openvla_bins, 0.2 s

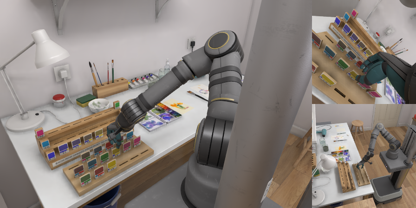R -152 148 848, -3 87 50, -66 -39 65, 21, tips 13 23 104, 18 56 105, 3 56 105. Base. Camera 634, 2 -87 -49

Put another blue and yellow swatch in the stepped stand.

128 131 130 128 128 128 59 128 130 128 128 127 128 128 126 128 128 128 128
